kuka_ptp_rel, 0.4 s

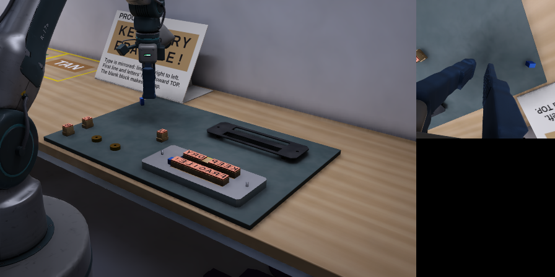R joints -22 39 81 0 61 67, 610 238 84, -2 -1 -100, 70 71 -2, 19. Torso joints 125. Base. Camera -260 -699 523, 70 58 -41, 64 -77 1

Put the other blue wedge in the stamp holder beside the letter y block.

PTP_REL {A1 -3.90, A2 13.46, A3 -23.95, A4 0.17, A5 10.24, A6 -9.19}
